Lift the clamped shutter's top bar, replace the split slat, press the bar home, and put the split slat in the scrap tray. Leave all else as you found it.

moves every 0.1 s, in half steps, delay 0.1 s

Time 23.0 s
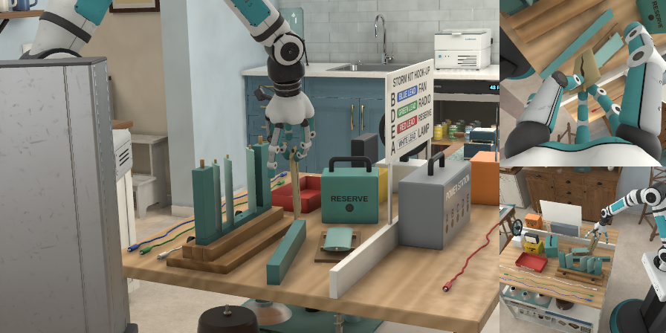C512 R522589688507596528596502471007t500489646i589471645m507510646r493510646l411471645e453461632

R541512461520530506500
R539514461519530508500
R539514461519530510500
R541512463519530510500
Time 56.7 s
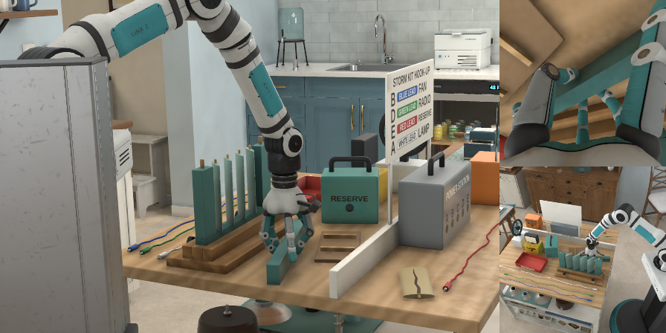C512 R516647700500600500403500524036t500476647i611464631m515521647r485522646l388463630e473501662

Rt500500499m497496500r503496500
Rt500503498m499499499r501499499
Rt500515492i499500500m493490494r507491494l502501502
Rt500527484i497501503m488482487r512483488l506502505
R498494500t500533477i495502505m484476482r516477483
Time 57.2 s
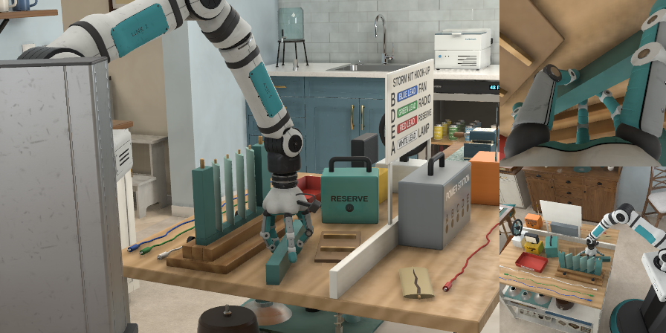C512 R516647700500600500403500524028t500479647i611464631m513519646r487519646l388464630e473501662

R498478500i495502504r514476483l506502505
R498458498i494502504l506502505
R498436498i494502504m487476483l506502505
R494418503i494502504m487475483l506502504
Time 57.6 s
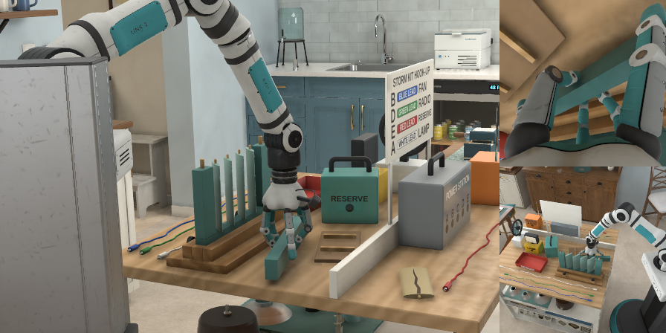C512 R516643700500600500403500524025t500481646i603466637m511518646r489518645l395466636e472497661

R483406513500502500500i493502504r512476484l506502504
R470402524500506500500i493502504l506502504
R464402529500508500500i494502503m488475483l506502504
R461402531498508500500i495502503
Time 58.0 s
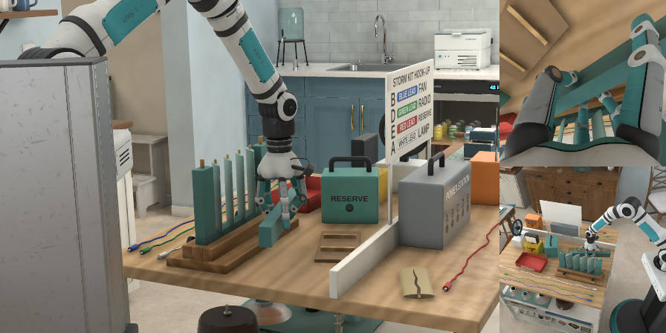C512 R513624703500600500403500526025t500481646i596469642m511518646r489518645l402468641e464484657

R461402533498508502500
R461404533500508502500i496501502
R461404533500510500500
R459406537500510500500i499500500r511475484l499500499
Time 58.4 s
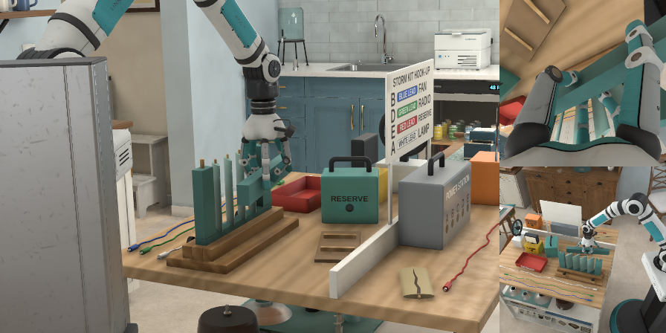C512 R505603711500600499405500532025t500481646i591471645m511518646r489518645l406470644e454473654

R454410542500510502500
R452416548500510502500m489474482l500500499
R452428552500512500500m489474483l502500501
R452442552502512500500l503501502
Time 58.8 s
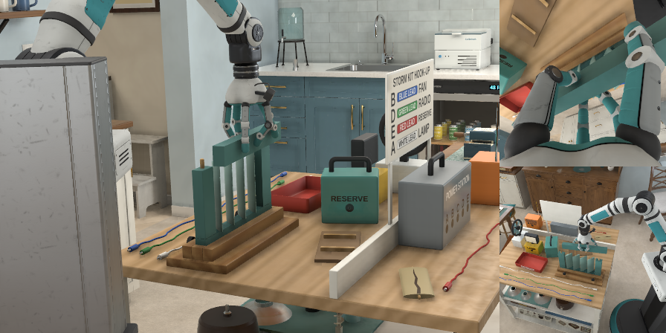C512 R495584720500600499408500539025t500481646i589471645m511518646r489518645l406470643e445466652

R461474541502508500500i499500500m489474483l504501502
R474504528502506500500r510475484l502501501
R487526513
R496532504
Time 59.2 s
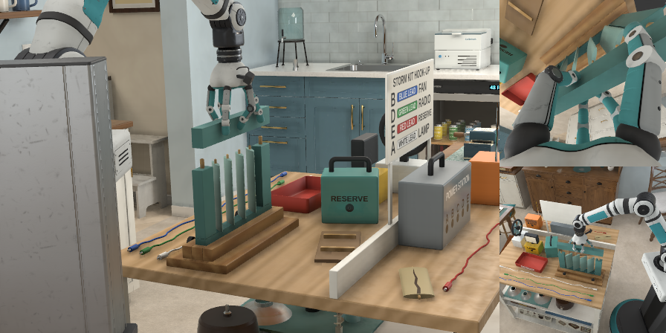C512 R487578730501600500411500546025t500481646i589471645m511518645r489518645l410471645e440465654

R498520498m490474483l501500500
R498504498500500500500
hold
hold
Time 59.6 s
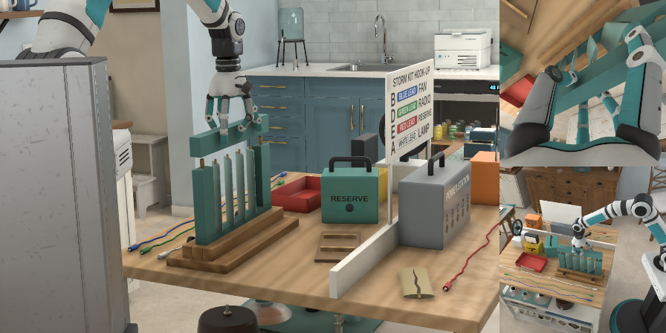C512 R486583731500600500411500546025t500481646i588471645m511518645r489518645l411471645e441467656

R500498496
R502500496
R502500494498500498500m491474483r509475484
R502502496
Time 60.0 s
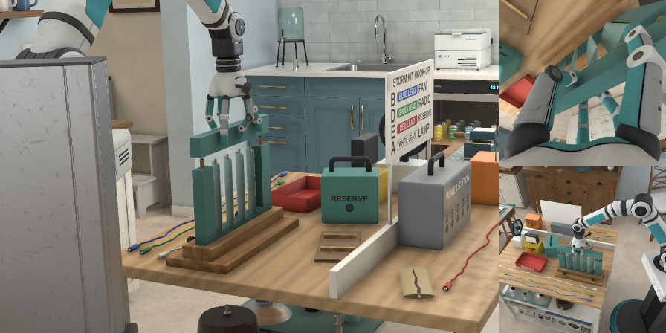C512 R487583730501600499411501546025t500481646i588471645m511518645r489518645l411471645e441467656

R500506498
R500508498
R498508496
R498508496
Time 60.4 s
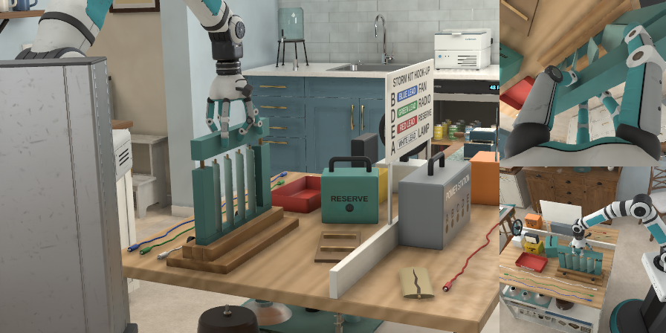C512 R487585730501600499411501546025t500481646i588471645m511518645r489518645l411471645e442468657

R500508498m492473483r508474484
R500508498
R500508498
R500508496
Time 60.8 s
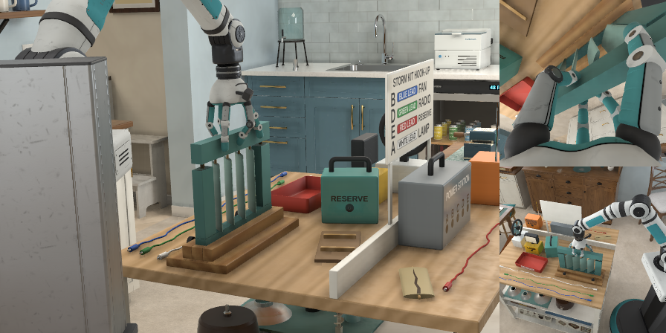C512 R487588730501600499411501546025t500481646i589471645m511518645r488518645l411471645e442469658

R500508496
R500510498
R500510498
R500508498
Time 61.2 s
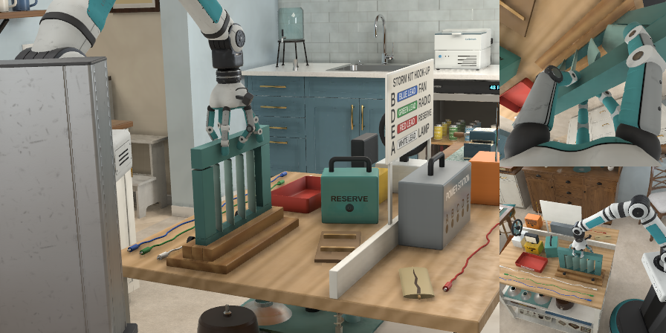C512 R487590730501600499411501546025t500481646i589471645m511518645r488518645l411471645e443469658

R500510498t500531478m493473483r507474484
R500514498
R500518496500500500500
R500522496
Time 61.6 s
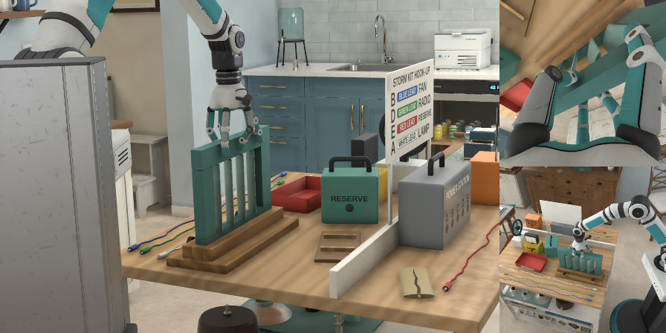C512 R487591730502600500411502546025t500480646i589471645m511517645r489517645l411471645e443470659

R500526496m485478483r514478484
hold
hold
hold
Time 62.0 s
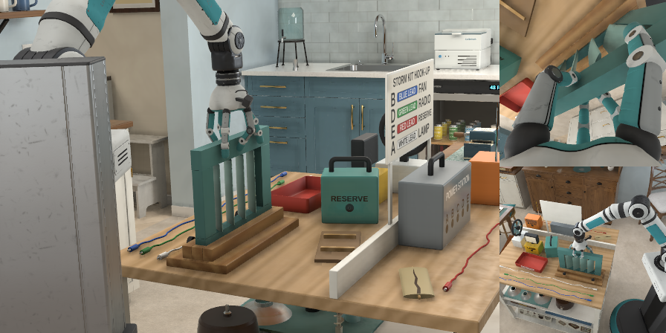C512 R487591730502600500411502546024t500482645i589471645m509519645r491519645l411471645e443470659

hold
R498514498
R498508498
R498502498
R498498498
R498494498
